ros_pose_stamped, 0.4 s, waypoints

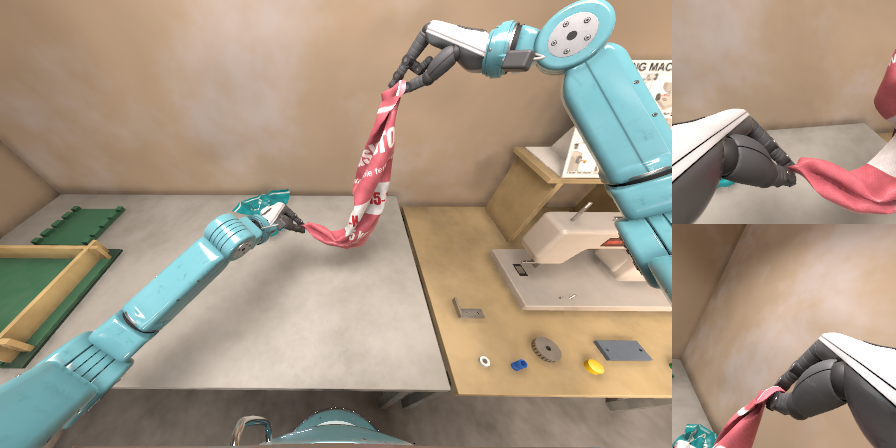R 600 -112 493, 24 64 -73, 65 45 61, 0, tips 15 37 125, 18 52 126, 6 45 63. L 556 94 164, 24 -60 -76, -96 -25 -10, 0, tips 9 -42 125, 17 -51 125, 6 -45 66. Base. Head 0 46. Camera 134 0 609, 70 0 -72, 0 -100 0
right_pose: {position: {x: 0.6005, y: -0.1119, z: 0.4931}, orientation: {x: -0.376, y: -0.850, z: -0.368, w: 0.020}}
right_gripper: {position: 0.0000}
right_thumb: {thumb_x: 0.0155, thumb_y: 0.0375, thumb_z: 0.1252}
right_index: {index_x: 0.0180, index_y: 0.0519, index_z: 0.1259}
right_middle: {middle_x: 0.0063, middle_y: 0.0451, middle_z: 0.0626}
left_pose: {position: {x: 0.5557, y: 0.0945, z: 0.1638}, orientation: {x: 0.732, y: -0.588, z: 0.298, w: 0.170}}
left_gripper: {position: 0.0000}
left_thumb: {thumb_x: 0.0094, thumb_y: -0.0415, thumb_z: 0.1252}
left_index: {index_x: 0.0167, index_y: -0.0509, index_z: 0.1255}
left_middle: {middle_x: 0.0061, middle_y: -0.0446, middle_z: 0.0657}
base: {forward: 0.0000, left: 0.0000, turn_left: 0.000}
head: {pan: 0.002, tilt: 0.801}

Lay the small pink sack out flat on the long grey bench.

right_gripper: {position: 0.0005}
right_thumb: {thumb_x: 0.0165, thumb_y: 0.0531, thumb_z: 0.1198}
right_index: {index_x: 0.0193, index_y: 0.0372, index_z: 0.1201}
right_middle: {middle_x: 0.0063, middle_y: 0.0452, middle_z: 0.0627}
left_pose: {position: {x: 0.5559, y: 0.0949, z: 0.1645}, orientation: {x: 0.732, y: -0.588, z: 0.298, w: 0.171}}
left_gripper: {position: 0.0096}
left_thumb: {thumb_x: 0.0154, thumb_y: -0.0243, thumb_z: 0.1253}
left_index: {index_x: 0.0147, index_y: -0.0719, index_z: 0.1265}
left_middle: {middle_x: 0.0061, middle_y: -0.0444, middle_z: 0.0719}
head: {pan: 0.005, tilt: 0.800}
